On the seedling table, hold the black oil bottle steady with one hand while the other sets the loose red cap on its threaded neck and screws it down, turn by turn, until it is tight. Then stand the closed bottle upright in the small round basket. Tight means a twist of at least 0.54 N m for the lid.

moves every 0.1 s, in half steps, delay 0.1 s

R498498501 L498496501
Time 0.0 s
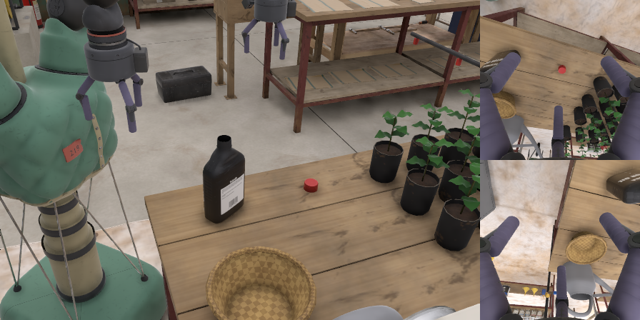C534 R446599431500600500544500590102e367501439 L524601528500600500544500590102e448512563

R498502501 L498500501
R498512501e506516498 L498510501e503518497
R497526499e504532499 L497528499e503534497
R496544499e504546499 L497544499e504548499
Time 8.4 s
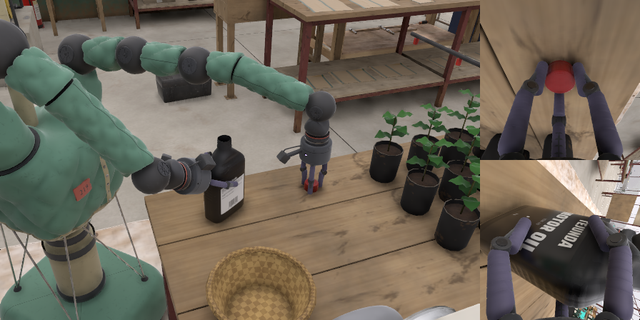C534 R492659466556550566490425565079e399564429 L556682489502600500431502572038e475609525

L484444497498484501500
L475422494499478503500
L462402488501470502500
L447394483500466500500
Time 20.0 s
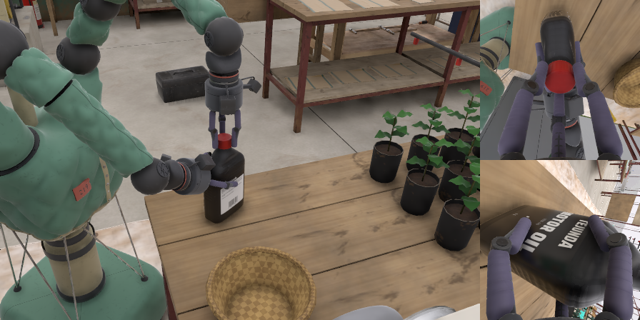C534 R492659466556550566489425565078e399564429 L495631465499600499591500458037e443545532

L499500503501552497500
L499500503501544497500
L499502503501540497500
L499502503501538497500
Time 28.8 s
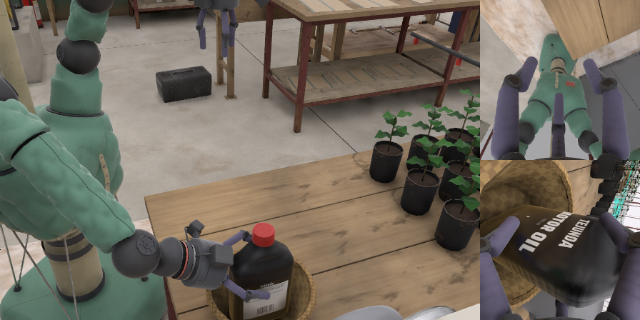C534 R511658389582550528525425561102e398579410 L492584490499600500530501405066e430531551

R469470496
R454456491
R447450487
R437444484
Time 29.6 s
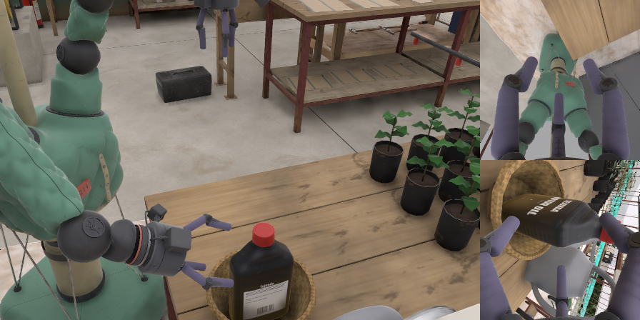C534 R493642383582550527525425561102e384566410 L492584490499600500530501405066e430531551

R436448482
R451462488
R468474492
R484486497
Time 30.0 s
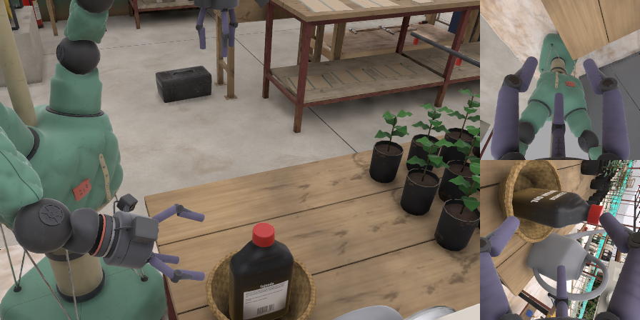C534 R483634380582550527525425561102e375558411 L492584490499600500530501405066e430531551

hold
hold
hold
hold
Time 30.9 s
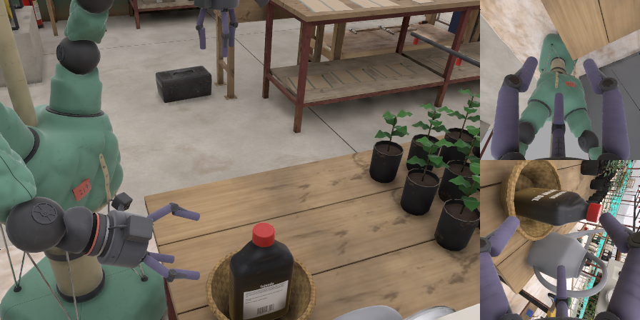C534 R482633379582550528525425561102e374557411 L492584490499600500530501405066e430531551

done
